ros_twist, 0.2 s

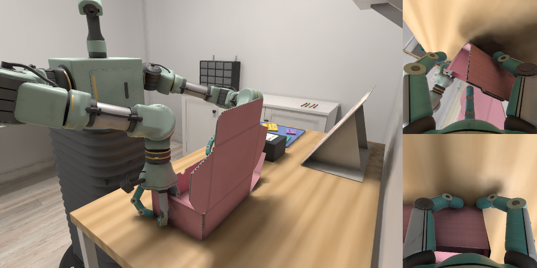R 497 -158 1, 7 -11 -99, -87 48 -12, 26, tips 0 -22 133, 19 11 132, -17 10 129. L 496 131 65, 2 -72 -69, 43 63 -64, 96, tips 0 56 147, 49 -28 147, -49 -28 147. Base. Camera 879 -479 396, -58 74 -33, 79 62 1

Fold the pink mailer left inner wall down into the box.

right_twist: {linear: {x: 0.000, y: 0.000, z: 0.000}, angular: {x: 0.00, y: 0.00, z: 0.00}}
right_gripper: {position: 0.044}
right_thumb: {thumb_x: 0.000, thumb_y: 0.000, thumb_z: 0.000}
right_index: {index_x: 0.000, index_y: 0.000, index_z: 0.000}
right_middle: {middle_x: 0.000, middle_y: 0.000, middle_z: 0.000}
left_twist: {linear: {x: -0.001, y: -0.015, z: 0.078}, angular: {x: -0.32, y: -0.03, z: -0.05}}
left_gripper: {position: 0.094}
left_thumb: {thumb_x: 0.000, thumb_y: -0.005, thumb_z: -0.001}
left_index: {index_x: 0.000, index_y: 0.000, index_z: 0.000}
left_middle: {middle_x: 0.000, middle_y: 0.000, middle_z: 0.000}
cmd_vel: {linear: {x: 0.000, y: 0.000}, angular: {z: 0.00}}
